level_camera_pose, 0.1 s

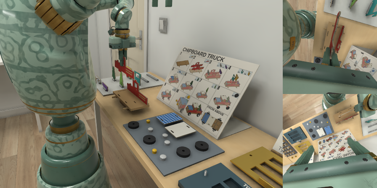R 69 -10 778, 0 100 0, -31 0 95, 110. L -84 243 940, 0 100 1, 89 0 46, 3. Base. Camera 450, 0 39 92, 100 0 0
R517497444500600500469500595110 L479561485500600501589500546003 B500500500

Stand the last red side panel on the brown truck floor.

R517497445 L477572479500600500589500546000
